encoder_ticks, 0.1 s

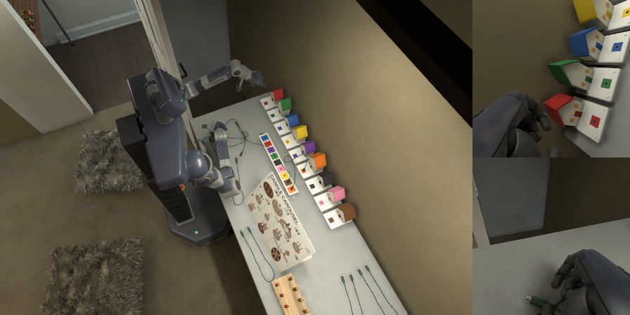R joints -2 24 -78 80 26 -41 38, 255 228 28, -35 31 -89, 67 74 -1, 12, tips 17 28 106, 17 66 108, 6 44 74, -10 40 66, -21 39 60. L joints 55 46 -57 88 38 -70 -28, 585 327 192, 17 29 -94, -87 50 0, 12, tips 18 -28 106, 18 -65 107, 7 -44 75, -10 -41 66, -21 -39 59. Torso joints 618. Base. Camera 79 -742 1607, 14 43 -89, 93 -37 -3
2022,2327,1158,2961,2343,1578,2483,12,17,28,106,17,66,108,6,44,74,-10,40,66,-21,39,60,2670,2575,1402,3045,2481,1252,1734,12,18,-28,106,18,-65,107,7,-44,75,-10,-41,66,-21,-39,59,618,0,0,2048

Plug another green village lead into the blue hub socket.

1979,2319,1173,2918,2319,1617,2504,12,17,28,106,17,66,108,6,44,74,-10,40,66,-21,39,60,2669,2576,1402,3045,2481,1251,1735,12,18,-27,106,18,-65,107,7,-44,74,-11,-40,66,-22,-39,60,618,0,0,2048
